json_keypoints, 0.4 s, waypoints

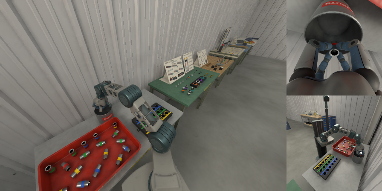R 721 245 941, 30 25 -92, 5 96 27, 24, tips 0 -22 156, 22 0 156, 0 21 156, -21 0 156. Base. Camera 19 130 1561, 72 -31 -63, -39 -92 0
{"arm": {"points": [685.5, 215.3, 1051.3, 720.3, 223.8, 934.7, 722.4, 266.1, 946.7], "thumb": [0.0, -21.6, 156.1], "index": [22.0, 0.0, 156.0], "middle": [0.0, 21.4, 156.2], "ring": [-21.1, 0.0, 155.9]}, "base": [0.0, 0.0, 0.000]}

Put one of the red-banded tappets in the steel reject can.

{"arm": {"points": [684.7, 214.6, 1009.2, 720.0, 224.5, 893.2, 722.0, 263.0, 904.0], "thumb": [0.0, -22.6, 156.1], "index": [21.0, 0.0, 156.0], "middle": [0.0, 22.4, 156.2], "ring": [-21.0, 0.0, 156.7]}, "base": [0.2, 0.0, 0.000]}
